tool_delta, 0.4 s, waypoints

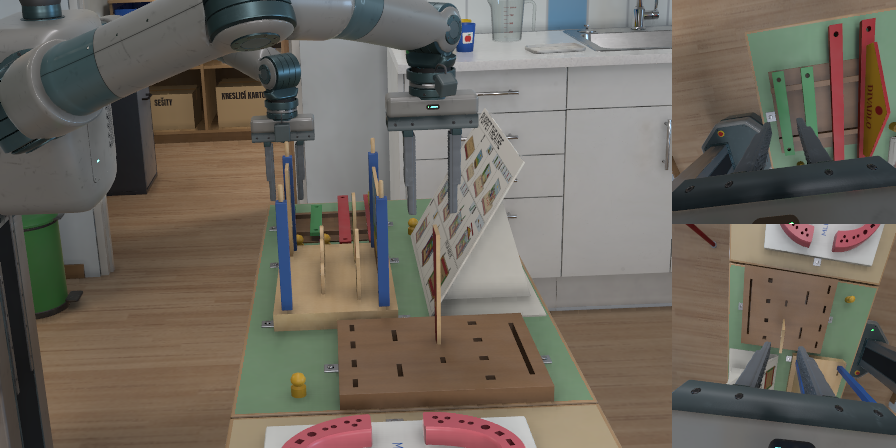R 125 447 1444, 0 100 1, -100 0 -1, 48. L -128 605 2067, 0 100 0, 100 0 1, 46. Base. Camera 660, -1 31 95, 100 4 0

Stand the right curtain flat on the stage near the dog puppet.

R508495582500501500500 L500500500 B500500500
